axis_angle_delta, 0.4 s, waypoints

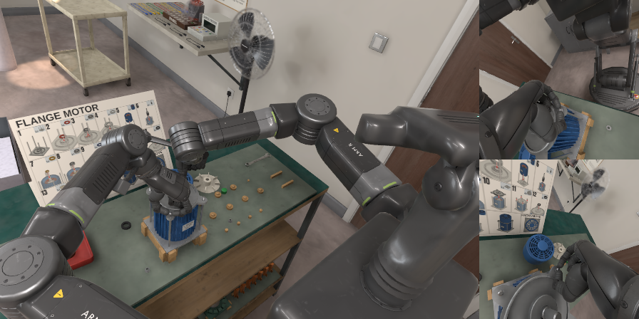R 530 -54 1044, -3 3 -100, 69 -72 -4, 0, tips 17 35 106, 19 55 108, 7 45 63, -10 43 56, -22 41 51. L 432 46 1043, 0 -1 -100, 66 76 -1, 1, tips 17 -34 107, 19 -55 108, 7 -45 63, -10 -43 56, -22 -42 51. Base. Camera -4 337 1664, 52 -59 -62, -64 -75 17

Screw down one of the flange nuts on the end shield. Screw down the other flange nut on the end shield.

right position: 0.0 0.0 -0.2; rotation: -0.31 0.88 0.35 0.4; thumb: 0.2 1.0 -0.5; index: 0.2 -1.0 -0.6; middle: 0.0 0.0 0.0; ring: 0.0 0.0 0.1; little: 0.0 0.0 0.1
left position: 0.2 0.1 -0.2; rotation: 0.14 0.01 0.99 1.1; gripper: 0.0; thumb: 0.4 -1.2 -0.6; index: 0.2 0.8 -0.5; middle: 0.0 0.0 0.0; ring: 0.0 0.0 0.0; little: 0.0 0.0 0.0
base: 0.0 0.0 0.0
